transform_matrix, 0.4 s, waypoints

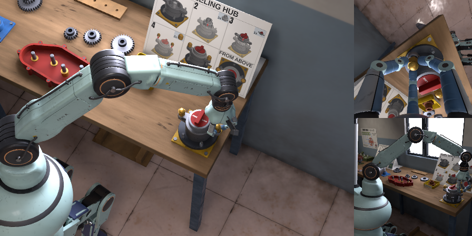R 399 -433 114, -1 1 -100, -50 87 1, 22, tips 0 -19 146, 17 10 146, -16 10 146. Base. Camera -426 -791 1834, 40 25 -88, 54 -84 1
matrix: -0.866 -0.500 -0.008 0.399 -0.500 0.866 0.006 -0.433 0.004 0.009 -1.000 0.114; gripper: 0.022; thumb: 0.000 -0.019 0.146; index: 0.017 0.010 0.146; middle: -0.016 0.010 0.146
base: 0.000 0.000 0.000

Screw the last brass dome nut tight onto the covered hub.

matrix: -0.996 -0.084 -0.005 0.399 -0.084 0.996 0.008 -0.433 0.004 0.008 -1.000 0.115; gripper: 0.004; thumb: 0.000 -0.004 0.139; index: -0.002 -0.001 0.135; middle: 0.001 -0.001 0.136
